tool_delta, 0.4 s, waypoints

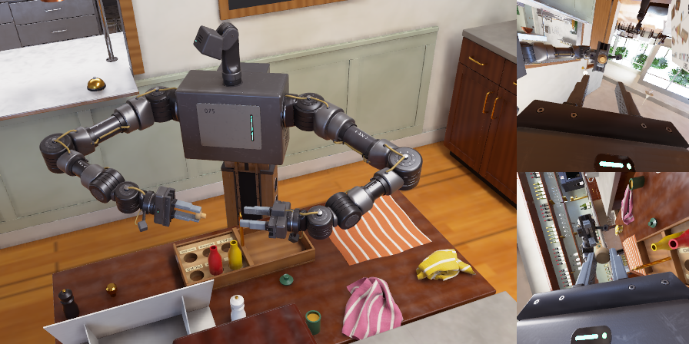R -224 983 1203, 96 19 -19, -19 98 3, 25. L -77 972 1169, -98 1 19, -19 0 -98, 48. Base. Camera 1272, -3 57 82, 100 4 0

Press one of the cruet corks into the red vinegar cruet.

R492516511466500500493 L501500474501500500500 B500500500
